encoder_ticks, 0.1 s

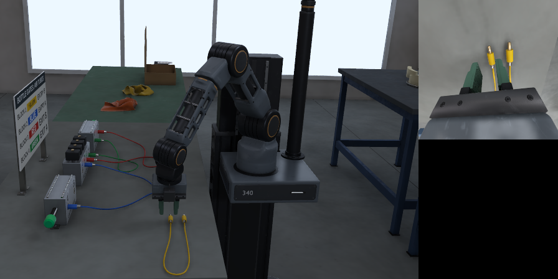R joints 44 34 104 -11 51 145, 349 -316 50, -22 0 -98, 2 100 0, 30. Torso joints 508. Base. Camera 1654 -367 699, -94 12 -32, 11 99 4
2547,2436,3232,1924,2633,3697,30,508,0,0,2048

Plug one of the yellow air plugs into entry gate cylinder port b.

2545,2438,3236,1926,2627,3697,30,508,0,0,2048
